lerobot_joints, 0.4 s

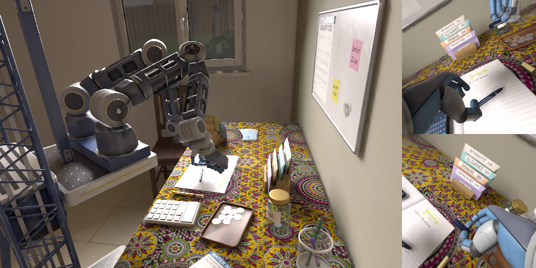R joints 6 67 -59 143 125 72 -94, 443 -384 119, 15 38 -91, 55 -80 -24, 3, tips 15 25 91, 16 45 92, 5 37 56, -9 35 50. L joints -40 59 -3 118 -41 -42 38, 517 -228 50, -27 -23 -93, -64 76 -1, 14, tips 14 -20 90, 14 -58 91, 5 -37 62, -9 -34 56. Torso joints 597. Camera -190 -968 612, 65 67 -37, 70 -72 -7
{"right_j1.pos": 6.4, "right_j2.pos": 67.1, "right_j3.pos": -59.0, "right_j4.pos": 142.6, "right_j5.pos": 125.1, "right_j6.pos": 72.3, "right_j7.pos": -93.7, "right_grip.pos": 3, "right_thumb_x.pos": 14.9, "right_thumb_y.pos": 25.2, "right_thumb_z.pos": 90.9, "right_index_x.pos": 15.7, "right_index_y.pos": 44.7, "right_index_z.pos": 91.7, "right_middle_x.pos": 5.4, "right_middle_y.pos": 36.6, "right_middle_z.pos": 55.7, "right_ring_x.pos": -8.6, "right_ring_y.pos": 34.7, "right_ring_z.pos": 50.0, "left_j1.pos": -39.8, "left_j2.pos": 59.5, "left_j3.pos": -3.4, "left_j4.pos": 117.5, "left_j5.pos": -41.4, "left_j6.pos": -41.6, "left_j7.pos": 38.3, "left_grip.pos": 18, "left_thumb_x.pos": 13.9, "left_thumb_y.pos": -20.4, "left_thumb_z.pos": 90.4, "left_index_x.pos": 14.1, "left_index_y.pos": -58.2, "left_index_z.pos": 91.5, "left_middle_x.pos": 5.3, "left_middle_y.pos": -36.5, "left_middle_z.pos": 62.2, "left_ring_x.pos": -8.6, "left_ring_y.pos": -33.8, "left_ring_z.pos": 55.7, "t1.pos": 596.8}

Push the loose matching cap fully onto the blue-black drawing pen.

{"right_j1.pos": 7.3, "right_j2.pos": 67.2, "right_j3.pos": -59.5, "right_j4.pos": 142.2, "right_j5.pos": 124.5, "right_j6.pos": 73.2, "right_j7.pos": -95.0, "right_grip.pos": 0, "right_thumb_x.pos": 14.8, "right_thumb_y.pos": 26.5, "right_thumb_z.pos": 89.4, "right_index_x.pos": 15.9, "right_index_y.pos": 42.3, "right_index_z.pos": 90.5, "right_middle_x.pos": 5.4, "right_middle_y.pos": 36.6, "right_middle_z.pos": 56.4, "right_ring_x.pos": -8.6, "right_ring_y.pos": 34.2, "right_ring_z.pos": 50.2, "left_j1.pos": -40.4, "left_j2.pos": 60.2, "left_j3.pos": -3.4, "left_j4.pos": 116.6, "left_j5.pos": -41.3, "left_j6.pos": -40.9, "left_j7.pos": 38.0, "left_grip.pos": 18, "left_thumb_x.pos": 13.9, "left_thumb_y.pos": -20.2, "left_thumb_z.pos": 90.5, "left_index_x.pos": 13.6, "left_index_y.pos": -58.3, "left_index_z.pos": 91.4, "left_middle_x.pos": 5.3, "left_middle_y.pos": -36.6, "left_middle_z.pos": 62.3, "left_ring_x.pos": -8.6, "left_ring_y.pos": -33.8, "left_ring_z.pos": 55.8, "t1.pos": 596.8}
